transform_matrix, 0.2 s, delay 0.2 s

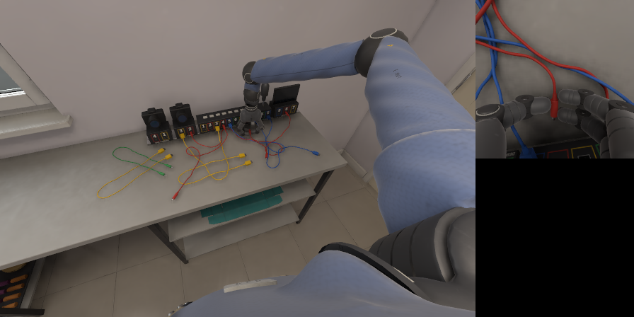R 870 -352 3, 8 -4 -100, 30 95 -2, 9, tips 0 -17 159, 15 14 160, -15 15 160. Base. Head -19 49. Camera 132 -32 708, 62 -21 -76, -32 -95 0
matrix: -0.950 0.302 0.075 0.870 0.300 0.953 -0.040 -0.352 -0.084 -0.016 -0.996 0.003; gripper: 0.009; thumb: 0.000 -0.017 0.159; index: 0.015 0.014 0.160; middle: -0.015 0.015 0.160
base: 0.000 0.000 0.000
head: -0.325 0.851

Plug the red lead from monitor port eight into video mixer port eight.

matrix: -0.950 0.303 0.076 0.865 0.300 0.953 -0.041 -0.351 -0.085 -0.017 -0.996 0.002; gripper: 0.011; index: 0.015 0.018 0.162
